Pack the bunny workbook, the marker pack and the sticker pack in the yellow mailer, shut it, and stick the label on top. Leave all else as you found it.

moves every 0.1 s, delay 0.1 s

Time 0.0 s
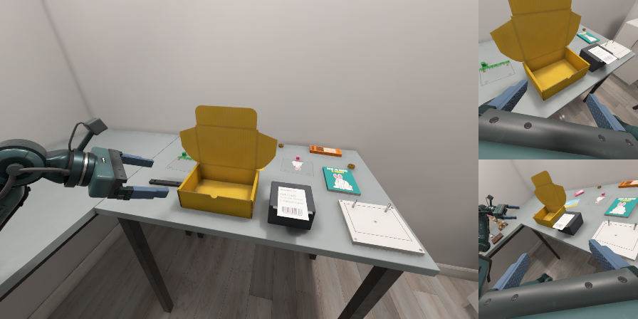C531 R580555283439541568579522558110e617575184 L453565339566553553557511418110e382585263 E509531

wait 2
R501500502
R504501504500501501500
R506502507500502501500e501504506
R508503509499502501500e503506510
R510503512499502501500e504505511
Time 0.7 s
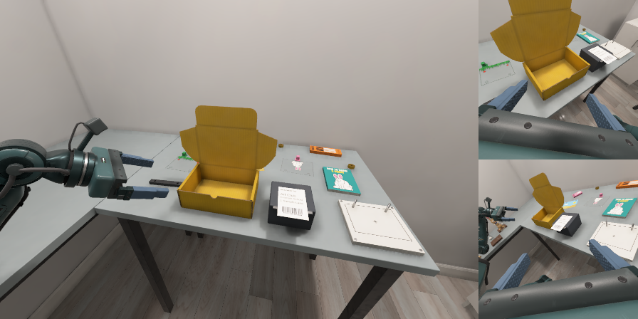C531 R582556286440541569580523556110e617576185 L453565339566553553557511418110e382584263 E509531

R512504515499503502500e504505512
R513506518498504502500e505506514
R515508521498504502500e506505516
R516510523497505501500e506505518
R517512525496505501500e506505520
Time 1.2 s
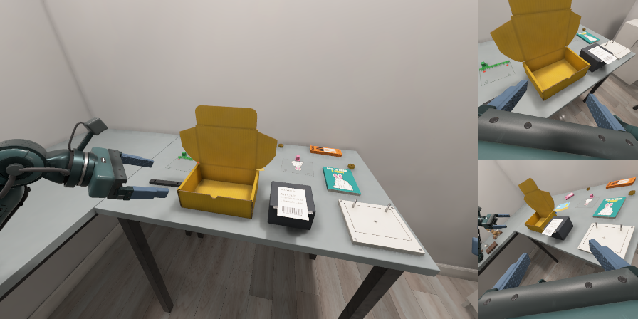C531 R589560295443541571582527551110e620578193 L453565339566553553557511418110e382584263 E509531

R517513527496505501500e506504521
R518515529495506500500e507503523
R520517530495507498500e507501524
R521517531495507496500e507500524
R519515531498505492500e505501525
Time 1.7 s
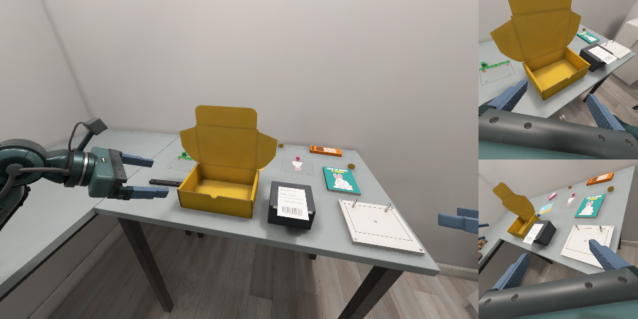C531 R599568311451548573587530539110e624580205 L453565339566553553557511418110e382584263 E509531

R517510530501503487500e504501526
R517504529504502482500e503501526
R516501529505501481500e502500526
R513499530504501484500e501499528
R507498531502503491500e500500529
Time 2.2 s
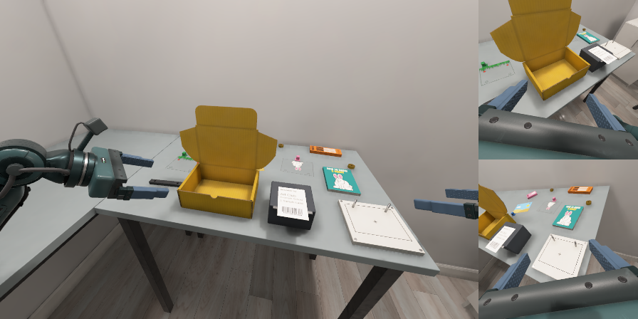C531 R608572328468556576593504536110e626580220 L453565339566553553557511418110e382585263 E509531

R500497532501505497500e498501531
R496496533501506500500
R495493532500506500500
R492492531500506500500e497493532
R487496529497506501500e497491531
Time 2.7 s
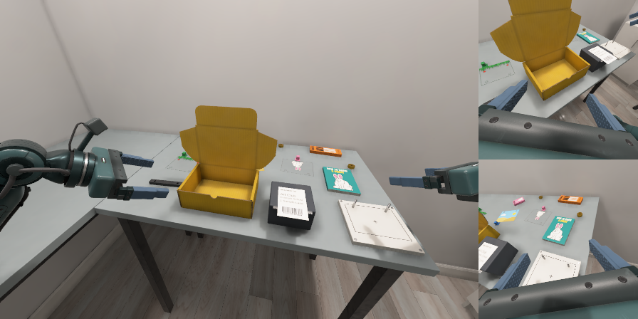C531 R608570345479557579596498527110e625579237 L453565339566553553557511419110e382585263 E509531

R481503525493507504500e496489531
R479506521491509505500e495487529
R479506519491510505500e495484528
R482504516491510503500e495484525
R485502514492510501500e495484523
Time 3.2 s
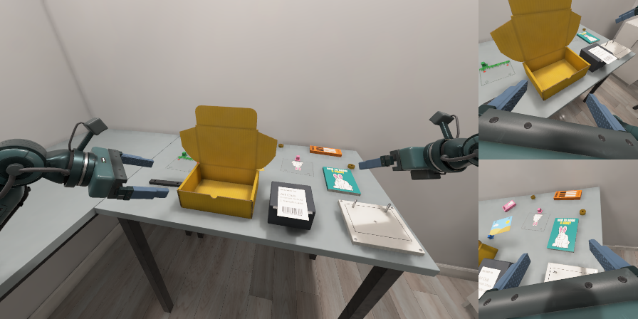C531 R598571358487567573599507511110e623572254 L453565339566553553557511419110e382584263 E509531

R488499513494510500500e495483521
R491498511496510499500e496483517
R494497509496510499500e496481516
R496496508497510498500e496483514
R498495507498509497500e496484512
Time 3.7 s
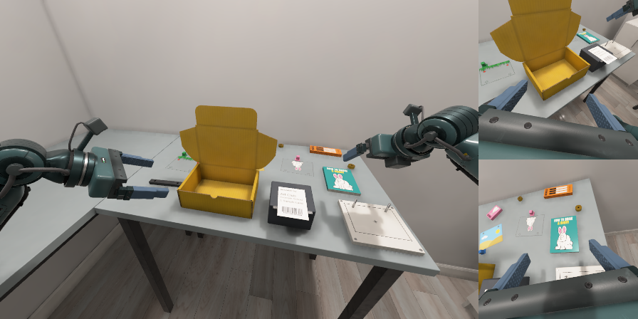C531 R593570364502574567599506490110e620563265 L453565339566553553557511418110e382584263 E509531

R499495506499508498500e496487510
R500494505500507498500e497487508
R500495503500506498500e498491505
R501496502500505498500e498494504
R501497502500503499500e498495504
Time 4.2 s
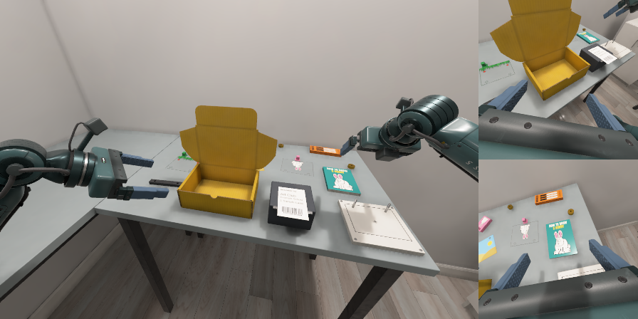C531 R592568367515575565597501477110e618555270 L453565339566553553557511418110e382585263 E509531

Re500496501
hold
hold
hold
R502508511
R505516522
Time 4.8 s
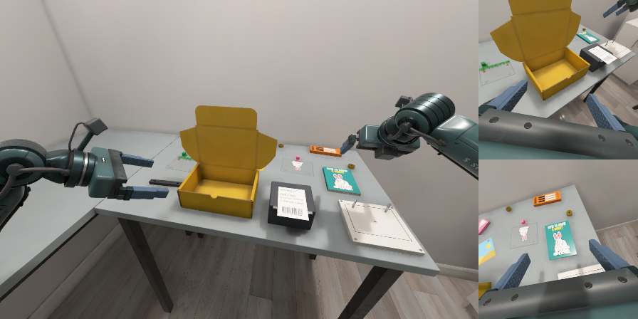C531 R593567367517575565597500475110e618554271 L453565339566553553557511418110e382585263 E509531

R506522532500501500500
R508526537
R508529539
R508531537501500499500
R507534530
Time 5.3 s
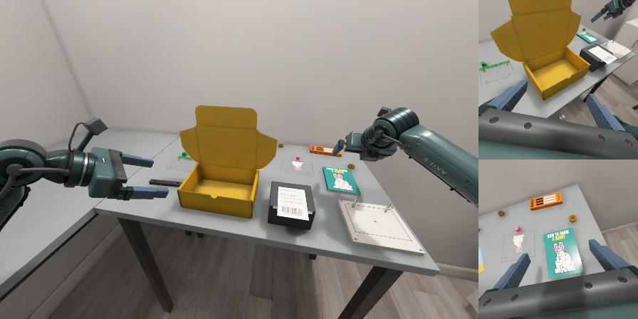C531 R596579384517575564597500474110e609557280 L453565339566553553557511418110e382585263 E509531

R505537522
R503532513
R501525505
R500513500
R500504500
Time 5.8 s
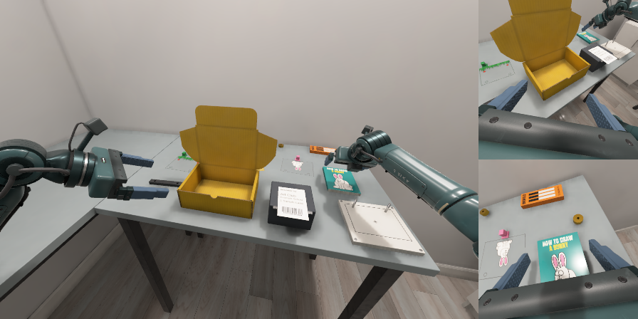C531 R598596395518574565597500474110e601562285 L453565339566553553557511418110e382585263 E509531

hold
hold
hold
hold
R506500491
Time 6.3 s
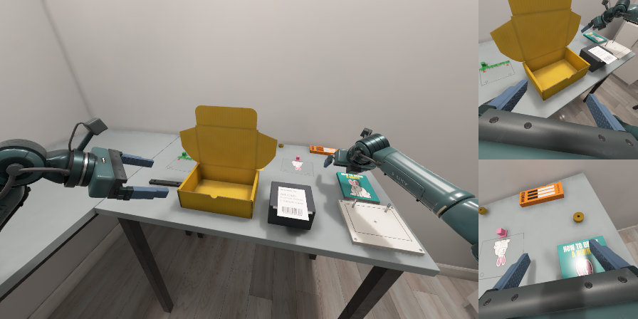C531 R598597395518574565597500474110e601562285 L453565339566553553557511418110e382585263 E509531

R511499482
R515499476
R516499475500499500500
R514500478
R510499484
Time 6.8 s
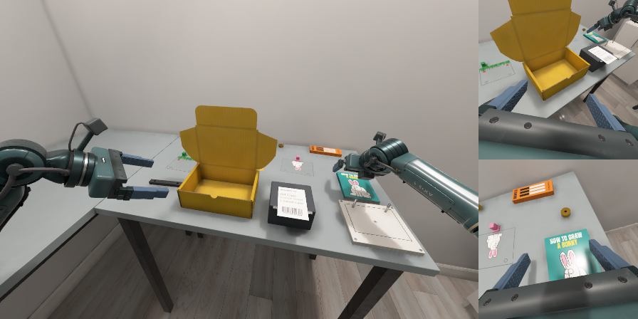C531 R604597385517574565597500475110e611564276 L453565339566553553557511418110e382585263 E509531

R506500492
R502500498
hold
hold
R499509501
R499518501
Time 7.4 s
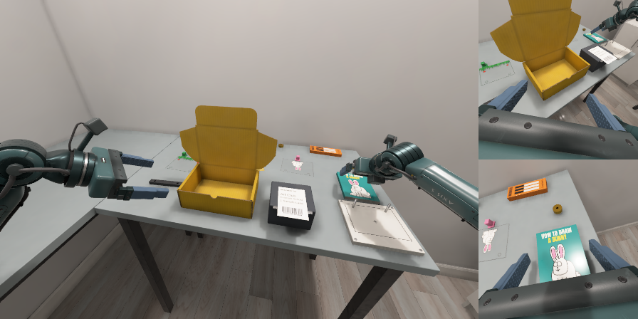C531 R607597381517574565597500475110e614564272 L453565339566553553557511418110e382585263 E509531

R499519500
R500515500
R500513500
R500513500
hold
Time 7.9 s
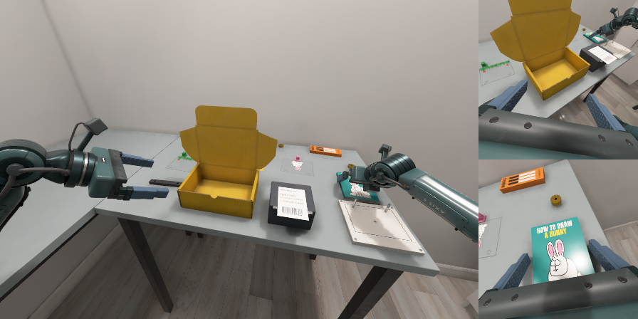C531 R607606381517574565597500475110e613568272 L453565339566553553557511418110e382585263 E509531

R500502500
hold
R500501500500500500496
hold
R500500500500500501496
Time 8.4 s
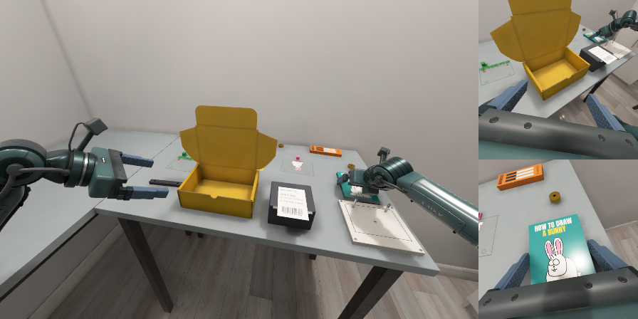C531 R607608381518574565597499475106e613568272 L453565339566553553557511418110e382585263 E509531

hold
hold
hold
R500501501500500500496
hold
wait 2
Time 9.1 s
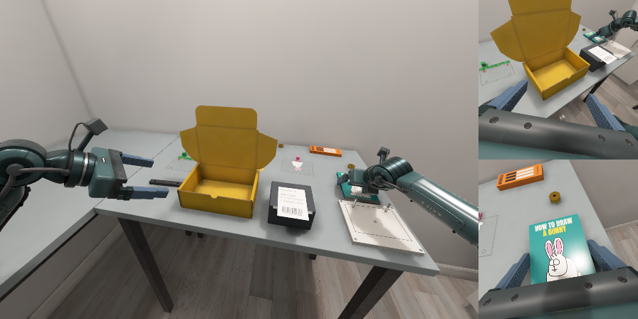C531 R607608381518574565597499475104e613568272 L453565339566553553557511418110e382585263 E509531

R500486500
R499471500500499501500
R495457498500498500500
R487454495500495500500
R474461491500490500500
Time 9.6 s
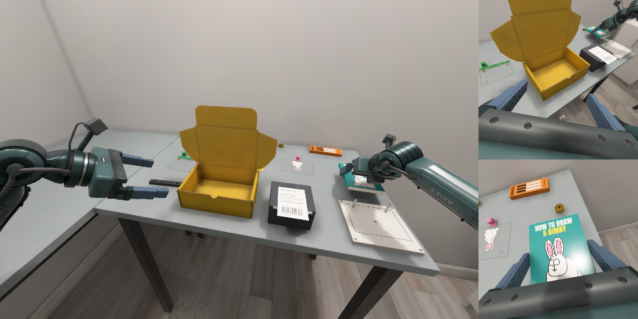C531 R605594380516574565597500477104e614564272 L453565339566553553557511418110e382585263 E509531

R461473486500485500500
R454483484501483500500
R452490483500482500500
R453494483500482500500
R453493483500482500500
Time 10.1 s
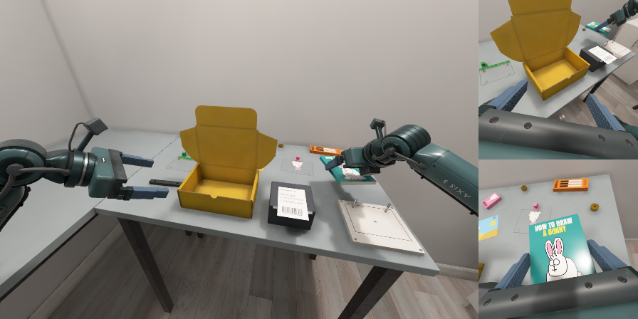C531 R583583372496574567600500506104e617561270 L453565339566553553557511418110e382585263 E509531

R453493483500482500500
R451492482500481500500
R452493482500482500500
R452492482500482500500
R453493482500482500500e492497510
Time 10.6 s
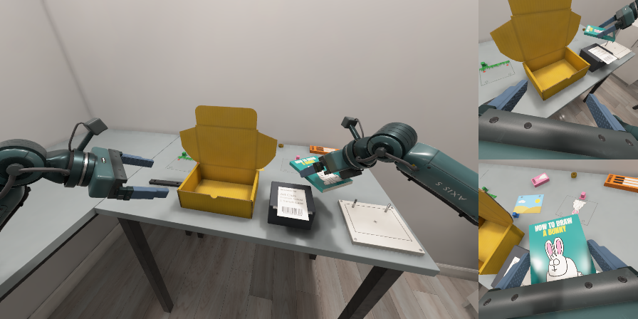C531 R556579363474574562592500540104e615562272 L453565339566553553557511418110e382585263 E509531

R453493483500482500500e491497511
R453495485500482500500e487499514
R453497488500481500500
R454499493500482500500
R455501497500482500500
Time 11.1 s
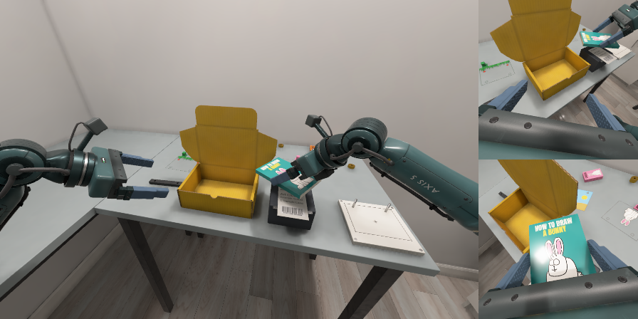C531 R531576355454574549572499569104e609561279 L453565339566553553557511418110e382584263 E509531

R454504501500482500500
R454505505500482500500
R454508510500482500500
R455510512501483500500
R456510513501483500500
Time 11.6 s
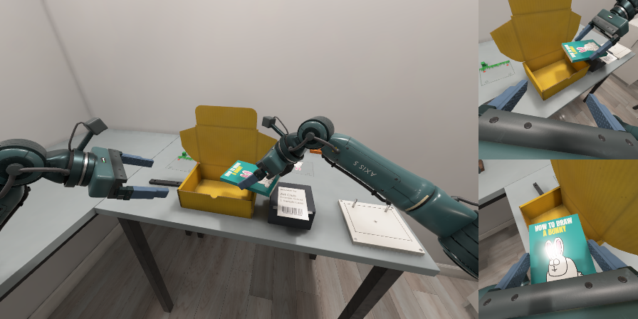C531 R505579357441575530544500590104e592561290 L453565339566553553557511419110e382584263 E509531

R459509513500484500500
R467508510500487500500
R477506507501491500500
R489503504501495500500
hold
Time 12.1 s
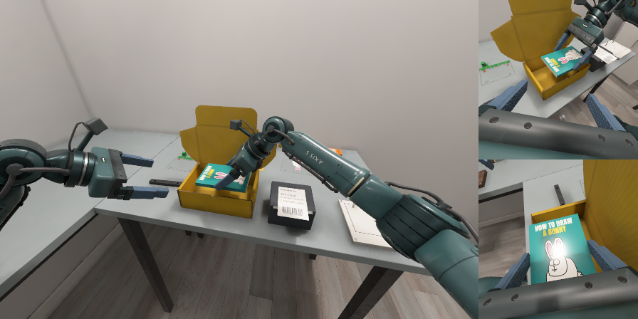C531 R487584362435575515521499598104e571560298 L453565339566553553557511418110e382584263 E509531

hold
hold
hold
R493505509
R487511516
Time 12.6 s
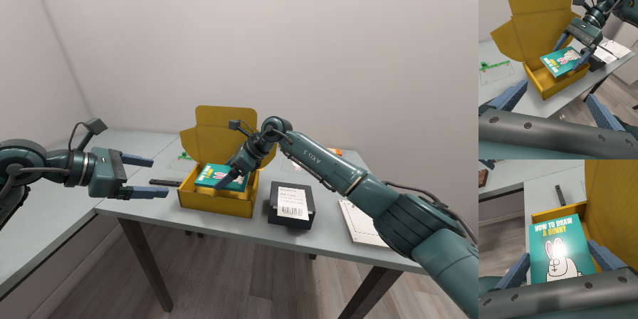C531 R487584363435575514521499598104e570560298 L453565339566553553557511418110e382584263 E509531

R487518514
R493524509
R497527505
R499528502
R500527500
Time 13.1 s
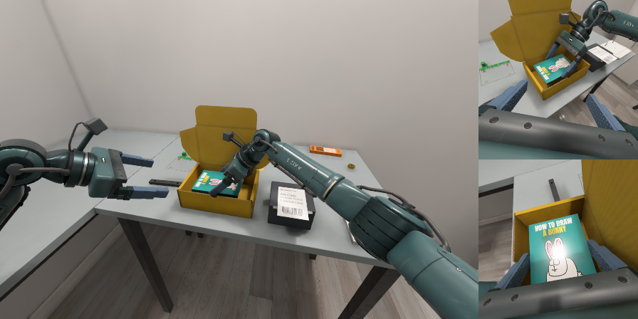C531 R482596368435575514520499598104e560561299 L453565339566553553557511418110e382584263 E509531

R501525500
R500518500
R500513500500500500510
hold
hold
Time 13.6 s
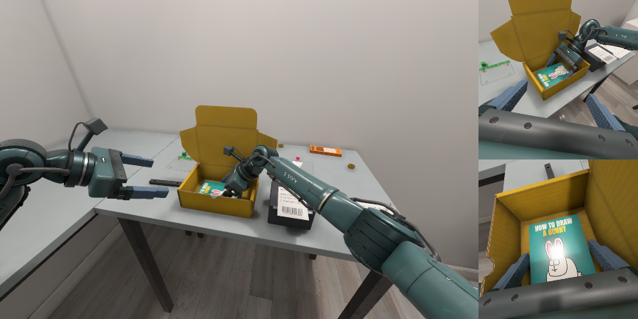C531 R482606369435574514520499598110e559567297 L453565339566553553557511418110e382584263 E509531

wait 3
R500499500 L500498500
R500493500e500493499 L500491500e500491500
R500483500e500484499 L500483500e500483500
R500476499e500479500 L500477500e500478501
R500475500e501477501 L500475500e499476502
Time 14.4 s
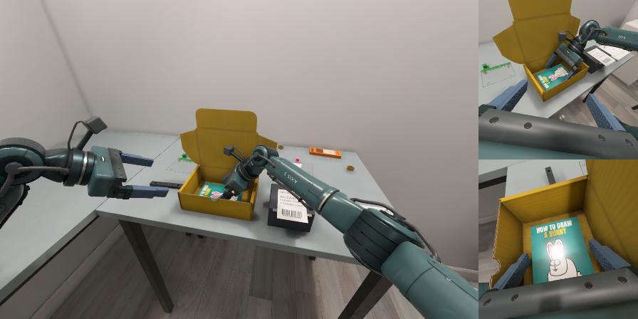C531 R482606368435574514520499598110e559567297 L453565339566553553557511418110e382584263 E509531

R500476501e501477501 L500476500e499476502
R500480500e500480500 L500480500e500480500
R500483500e500482499 L500484500e501483498
R500489500e499485499 L500489500e502487496
R500496500 L500495500
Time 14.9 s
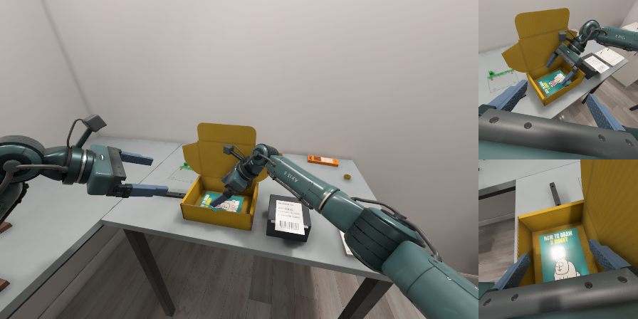C531 R482605368435574514520499598110e559567297 L453564339566553553557511418110e382584263 E509531

hold
hold
hold
hold
R505487499500501500500
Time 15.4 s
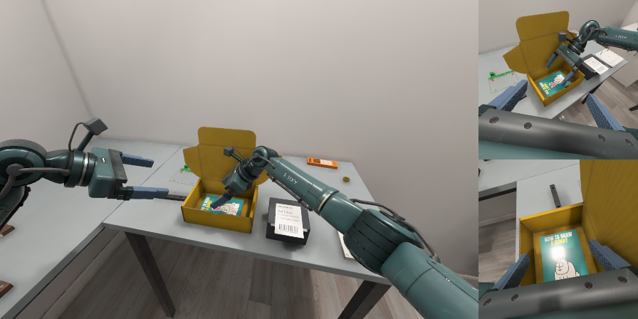C531 R482607368435574514520499598110e558567297 L453565339566553553557511418110e382585263 E509531

R513477497
R529480493500502501500
R543489490500504501500
R550495489500505501500
R551497488500504501500
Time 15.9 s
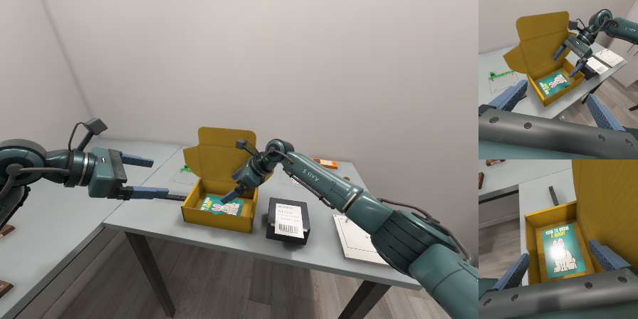C531 R494599366435574517524499597110e573567295 L453565339566553553557511418110e382585263 E509531

R550497488500504501500
R550498488500504501500
R550497488500504501500
R550497488500504501500
R550497488500504501500
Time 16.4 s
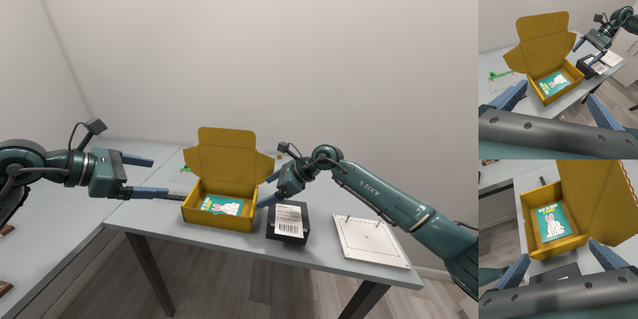C531 R522598359435573523533499595110e597571284 L453565339566553553557511418110e382585263 E509531

R549498488499504501500
R551497488499504500500
R550498488500504500500
R550497488501504501500
R550497488500504501500
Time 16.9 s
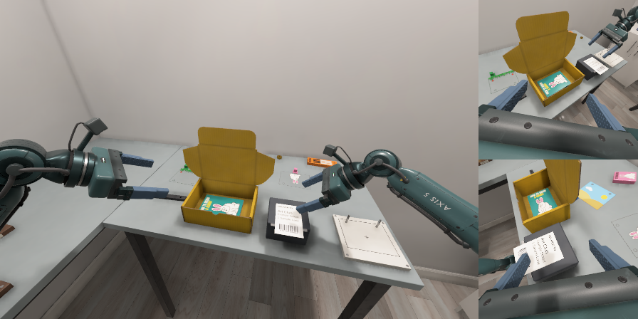C531 R550596352437572528540500591110e614570269 L453565339566553553557511418110e382585263 E509531

R548497489500504501500
R546498490500504501500
R537498491500503500500
R526499494500502500500
R514499497500502500500
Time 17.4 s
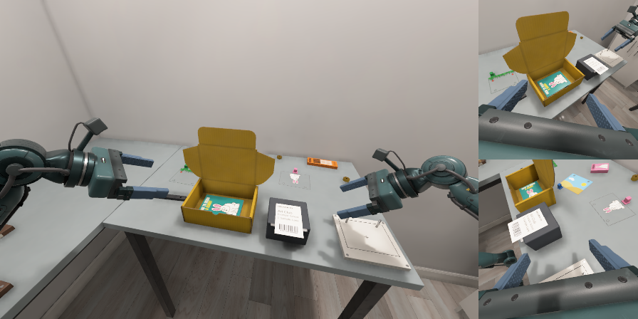C531 R575595346437571533547500588110e624567255 L453565339566553553557511418110e382585263 E509531

hold
hold
hold
hold
B501500501
B506497508
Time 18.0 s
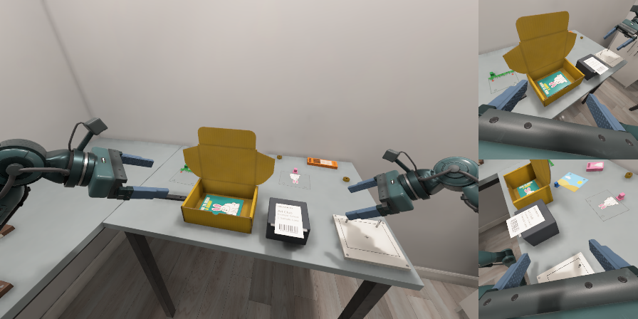C531 R578595346438571534548500587110e625567253 L453565339566553553557511418110e382585263 E509531

B517493521
B530489536
B542485549
B550482560
B556480567
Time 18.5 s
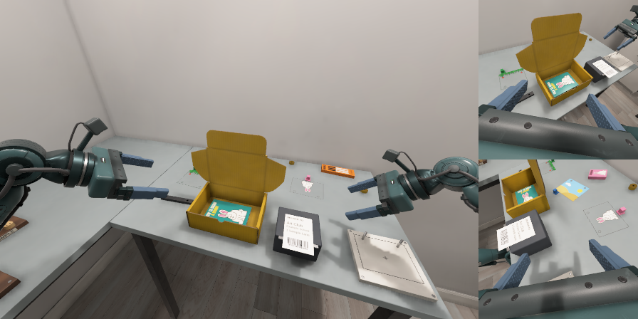C531 R578594346438571534548500587110e625567254 L453565339566553553557511419110e383585263 E509531

B558480570
B558480570
B555481566
B549483560
B540486549
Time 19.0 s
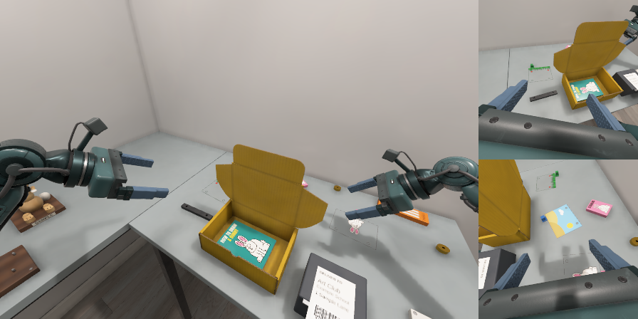C531 R578595346438571534548500588110e625567253 L453565339566553553557511418110e382585263 E509531

B530489536
B519493523
hold
hold
hold
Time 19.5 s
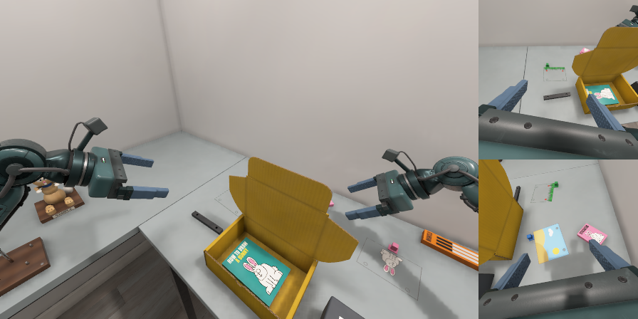C531 R578595345438571534548501588110e625567253 L453566338566553553557511418110e382584262 E509531

hold
hold
hold
hold
E490506
E468520
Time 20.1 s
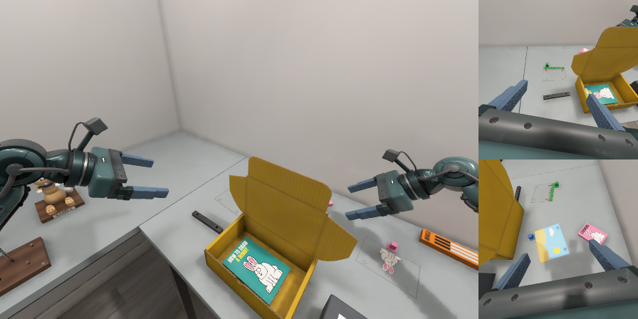C531 R578595346438571534548500587110e625567253 L453565339566553553557511418110e382585263 E509531

E445534
E436540
E450531
hold
hold
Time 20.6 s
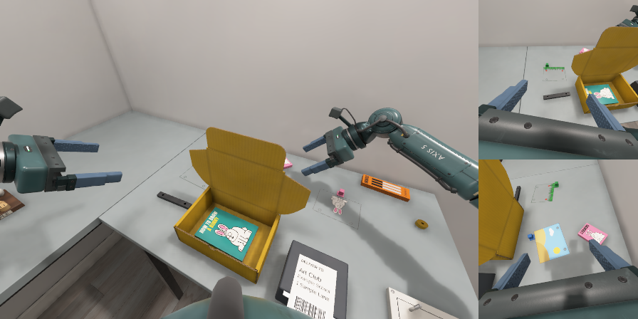C540 R548591362432571518526500597110e615563284 L427562325551553568575511435110e377581235 E495540

hold
hold
hold
hold
R515502501500502499466
R531504502499503497500
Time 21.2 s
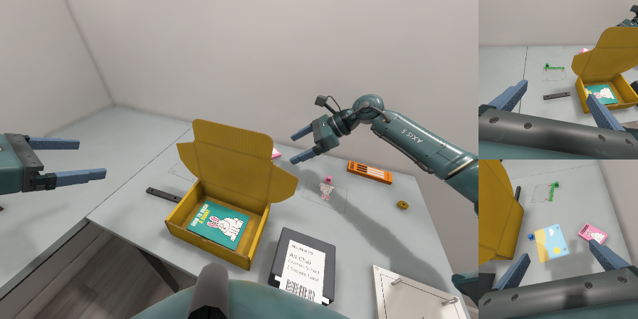C541 R543591364431571516522500598108e613563289 L424562322549553570577511438110e377581230 E493541

R543505503498504496500
R550506504498505496500
R554507504499506496500
R554507503499506496500
R554507503498506495500
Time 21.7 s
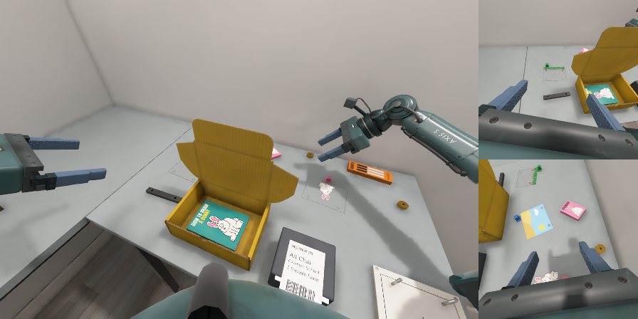C541 R568594366438576520531501595076e619559283 L424562322549553570577511438110e377581230 E493541

R554507503498506495500
R554506504499506496500
R554507504499506496500
R555507503498506495500
R552509503498506495500
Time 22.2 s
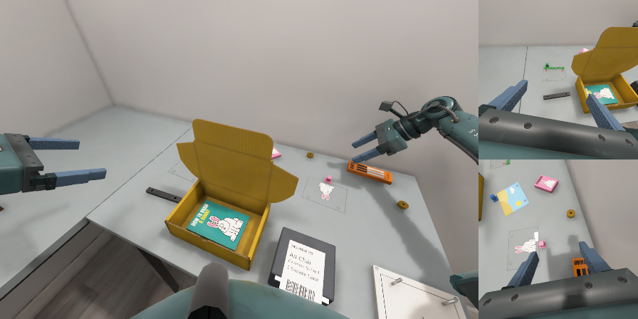C541 R598598368447581524542501591076e622557280 L424562322549553570577511438110e377581230 E493541

R546517503498505496500
R538526503499504496500
R523529502
R509525501500501499500
R501515501
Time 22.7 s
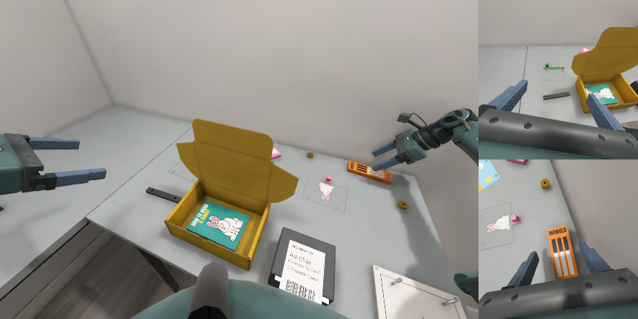C541 R618609369453584525548500588076e619557284 L424562322549553570577511438110e377581230 E493541

hold
hold
hold
R500510501500500500497
R500520501500500500497
R500523501500500500497
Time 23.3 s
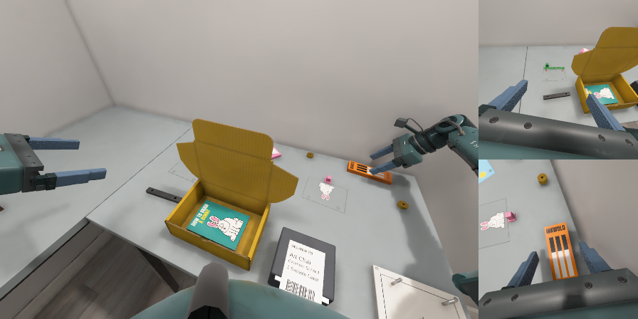C541 R618613369453585526548500588073e618559285 L424562322549553570577511438110e377581230 E493541

R500520500
R500511500500500500497
hold
R500500500500500499497
hold
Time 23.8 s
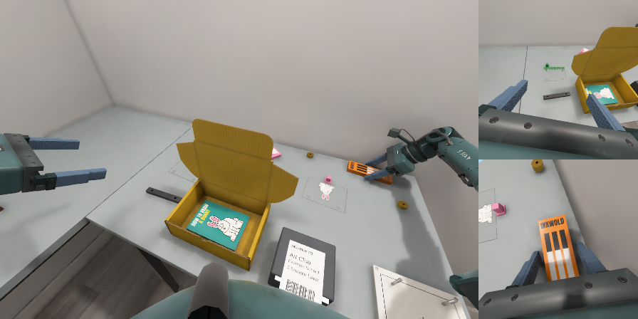C541 R618621369453584526548500588067e615562287 L424562322549553570577511438110e377581230 E493541

R500500500500500500497
hold
R500500501500500500497
hold
R500500500500500500497
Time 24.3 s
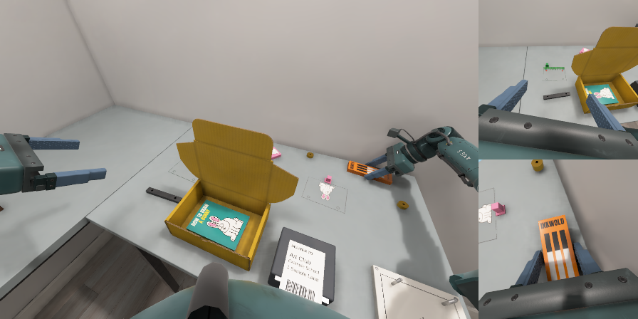C541 R618621369454585526548500588058e615562287 L424562322549553570577511438110e377581230 E493541

hold
R500500500500500500497
hold
R500500500500500500497
hold
R500500500500500500497
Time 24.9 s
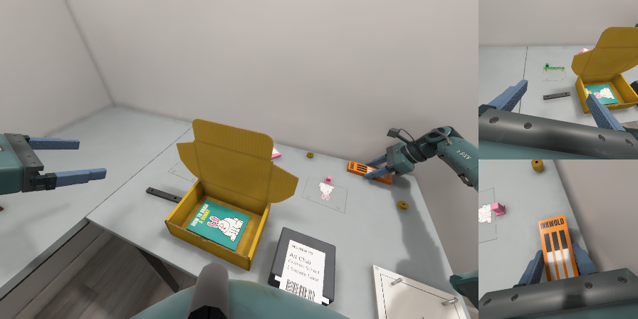C541 R618621369454585526548500588051e615562287 L424562322549553570577511438110e377581230 E493541

R500500500500500500497
R500500500500500500497
R500500500500500500497
R500500500500500500497
R500500500500500500497
R500500500500500500497
R500500500500500500497
R500500500500500500497
R500500500500500500497
R500498500500500500497
R500486500500500500497 L503504498497503501500
R500472500500500500497 L507508495494506502500
R500462499500500500497 L510511493492509503500
R500458499500500500497 L511513492491510503500
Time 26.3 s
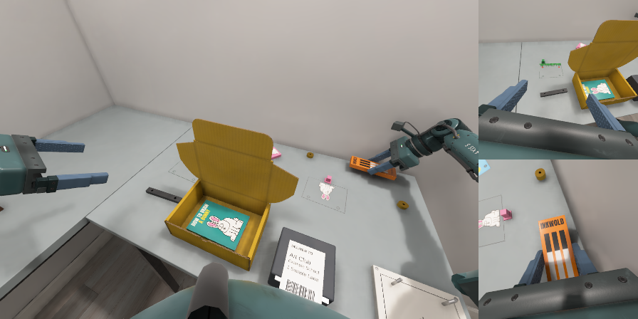C541 R618613369454585526548500588050e617560285 L426564321552558563573509432110e376579231 E493541

R500463500500500500497 L511514492490511503500
R500473500500500501497 L510513492490510504500
R500486500500500501497 L508510494493508503500
R500495500500500500497 L506507495495506502500
R500500500500500500497 L503503497497503501500
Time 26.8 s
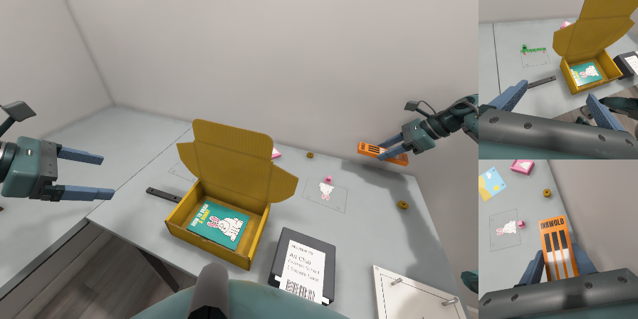C541 R618598369453585526548500588050e620554284 L431570317557570543560501420110e374573236 E493541

R500501500500500500497
R500500500500500500497
R500500500500500500497
R500500500500500500497 B500501499
R500500500500500500497 B500503495
R500500500500500500497 B501508486
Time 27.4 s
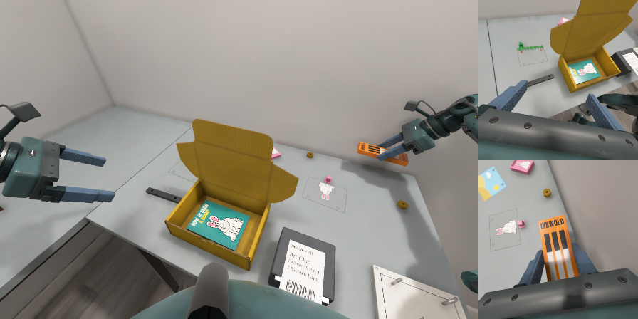C541 R618599369454585526548500588050e620554284 L431571317557571541558500419110e374573236 E493541

R500500500500500500497 B502514475
R499499500500500500497 L500501500 B503520466
R499499500500500500497 B505525458
R499499500500500500497 B506529451
R500500500500500500497 B506532445
